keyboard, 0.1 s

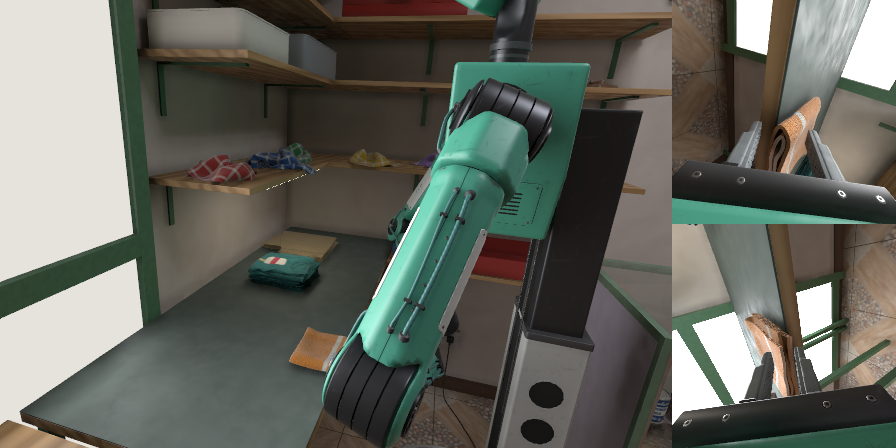R 103 559 840, -88 46 11, 44 89 -12, 26. L 43 571 743, -79 47 40, -45 -88 13, 54. Base. Camera 1387, 1 28 96, 100 -5 0

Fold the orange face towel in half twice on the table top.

R> a1
